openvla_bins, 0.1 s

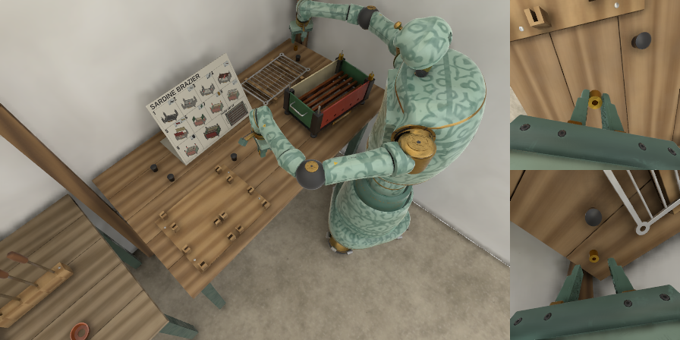R 229 -697 1622, -4 30 95, -96 25 -12, 44. L 27 -75 1251, 2 52 85, -36 -79 49, 21. Base. Camera 1912, -4 -52 -85

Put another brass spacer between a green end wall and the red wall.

128 128 128 128 128 128 102 143 114 123 128 126 124 0 128 128 128
